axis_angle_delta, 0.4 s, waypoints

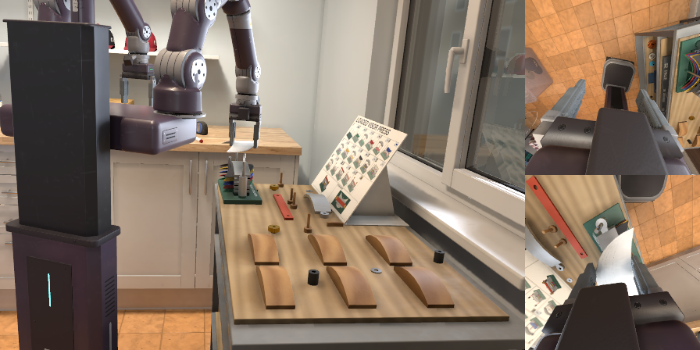R 387 -251 189, -1 0 -100, -17 98 0, 65. L 392 131 290, 0 0 -100, 0 -100 0, 94. Base. Camera -1035 -738 455, 93 27 -24, 30 -95 6

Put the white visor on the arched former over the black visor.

right position: 0.0 0.0 -5.1; rotation: -0.20 -0.71 -0.67 0.7; gripper: 5.5
left position: 0.1 0.0 0.0; rotation: 0.93 -0.38 0.01 0.1
base: 0.0 0.0 0.0
